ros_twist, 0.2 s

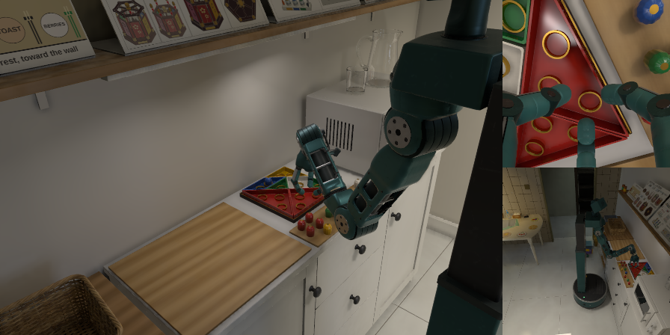R 503 -137 876, 7 -6 -100, -64 76 -9, 35, tips 0 -26 153, 22 13 152, -22 13 153. Base. Camera -306 685 1568, 71 -52 -47, -60 -80 -4

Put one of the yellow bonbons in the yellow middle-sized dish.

twist: {linear: {x: -0.257, y: -0.020, z: -0.011}, angular: {x: -0.08, y: -0.07, z: -0.52}}
gripper: {position: 0.035}
thumb: {thumb_x: 0.000, thumb_y: 0.000, thumb_z: 0.000}
index: {index_x: 0.000, index_y: 0.000, index_z: 0.000}
middle: {middle_x: 0.000, middle_y: 0.000, middle_z: 0.000}
cmd_vel: {linear: {x: 0.000, y: 0.000}, angular: {z: 0.00}}
